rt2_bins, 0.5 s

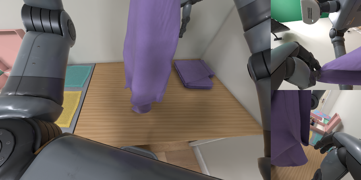R 579 -20 369, -26 11 -96, -21 96 16, 87, tips 17 -5 123, 28 98 125, 6 99 124, -17 98 121. L 396 57 636, 31 -76 -57, 93 37 0, 0, tips 18 -46 120, 25 -60 125, 6 -57 125, -13 -51 121. Base. Head 14 52. Camera 123 19 520, 60 15 -79, 24 -97 0

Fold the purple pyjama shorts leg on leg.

0 124 154 129 105 176 93 35 128 129 128 128 126 128 128 126 128 128 127 128 128 128 128 128 128 128 255 128 128 128 128 128 128 128 128 128 128 128 128 128 128 128 128 128
